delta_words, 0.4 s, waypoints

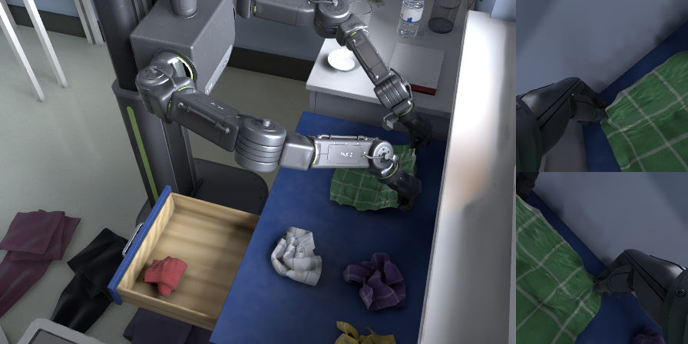R 340 1054 774, 1 100 0, 98 -1 -21, 0, tips 12 33 106, 16 44 106, 5 42 107, -11 38 102, -23 40 91. L 408 1055 951, 1 100 0, -96 1 29, 0, tips 9 -36 105, 19 -40 105, 1 -42 106, -11 -38 103, -23 -40 92. Base. Camera 1217, -2 77 64, 100 3 0

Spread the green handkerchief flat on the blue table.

R left 22 up 28 away 12 tipnear 2 cw 4 tipright 6t503529488i501485494m499489494r500500500 L left 28 up 29 away 15 tipnear 2 cw 2 tipright 6t506474489i497513493m503509495r500500500l500500500 B500500500
